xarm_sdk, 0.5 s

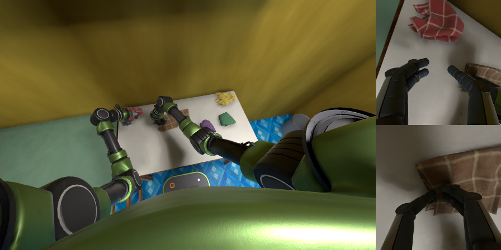R 567 106 18, 0 0 -100, 16 -99 0, 9, tips 0 -13 146, 12 13 147, -12 14 146. L 572 276 117, 29 -4 -96, 35 -93 14, 36, tips 0 27 146, 12 -26 146, -12 -26 147. Base. Head -11 63. Camera 96 -10 853, 44 -9 -89, -19 -98 0
right.set_servo_cartesian([566.7, 106.5, 17.8, -179.8, 0.2, 9.2])
right.set_gripper_position(60)
right.move_thumb(0.0, -12.6, 146.1)
right.move_index(11.5, 13.1, 146.7)
right.move_middle(-11.5, 13.9, 146.4)
left.set_servo_cartesian([572.5, 276.2, 116.6, 171.6, -14.6, 22.6])
left.set_gripper_position(245)
left.move_thumb(0.0, 27.1, 145.5)
left.move_index(11.5, -26.3, 146.3)
left.move_middle(-11.5, -26.4, 146.6)
base.move(0.0, 0.0, 0.0)
head.move(-11.0, 62.9)

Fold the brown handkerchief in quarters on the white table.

right.set_servo_cartesian([567.5, 97.3, 13.4, -179.9, 0.2, 9.2])
right.set_gripper_position(0)
right.move_thumb(0.0, -10.5, 145.0)
right.move_index(11.5, 4.0, 146.5)
right.move_middle(-11.5, 5.2, 146.4)
left.set_servo_cartesian([572.7, 276.2, 116.3, 171.6, -14.6, 22.6])
left.set_gripper_position(246)
left.move_thumb(0.0, 27.0, 145.6)
left.move_index(11.5, -27.0, 146.7)
left.move_middle(-11.5, -26.9, 146.3)
head.move(-11.1, 62.9)
